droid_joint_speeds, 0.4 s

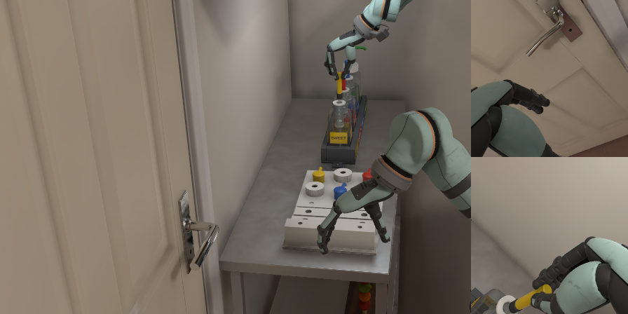R joints 55 105 -66 130 66 -59 93, 415 -394 218, 7 -1 -100, 96 -25 7, 3, tips 12 30 104, 20 44 106, 5 47 105. L joints 28 27 2 115 66 -127 65, 490 292 191, 0 1 -100, -100 -9 0, 81, tips 13 10 103, 18 -89 104, 3 -89 105. Torso joints 338. Base. Camera 649 1265 828, 2 -90 -44, -100 2 -7

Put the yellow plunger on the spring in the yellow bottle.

[-0.11, -0.08, -0.05, -0.03, -0.26, 0.07, 0.14, 1.00, 0.000, 0.000, 0.000, 0.000, 0.000, 0.000, 0.000, 0.000, 0.000, 0.00, 0.00, 0.00, 0.00, 0.00, 0.00, 0.00, 0.00, 0.000, 0.000, 0.000, 0.000, 0.000, 0.000, 0.000, 0.000, 0.000, 0.000, 0.000, 0.000, 0.000]
